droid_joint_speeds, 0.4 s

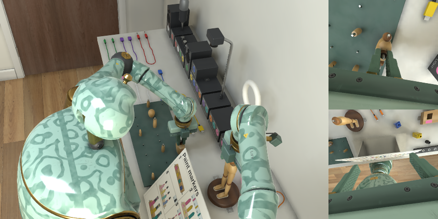R joints 136 33 -101 103 -94 115 -150, 412 -131 455, 0 0 -100, 0 -100 0, 110. L joints 79 55 -98 103 98 -84 -18, 443 287 80, 0 0 -100, 100 -8 0, 13. Torso joints 338. Base. Camera 1 -618 1322, 26 64 -72, 94 -33 4

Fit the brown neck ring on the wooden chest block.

[0.00, 0.00, 0.00, 0.00, 0.00, 0.00, 0.00, 0.00, 0.01, 0.01, 0.00, 0.02, 0.01, -0.02, 0.01, 0.79, 0.000, 0.000, 0.000, 0.000]
